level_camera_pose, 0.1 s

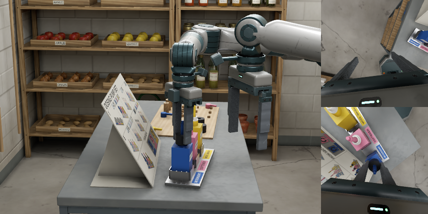R 69 540 1561, 0 100 0, 56 0 -83, 41. L 214 425 1249, 0 100 0, -36 0 93, 128. Base. Camera 679, 0 27 96, 100 0 0
R517635640500600500556500417041 L554606562500600500464500593128 B500500500

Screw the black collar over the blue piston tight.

R517635640500600500498500400032
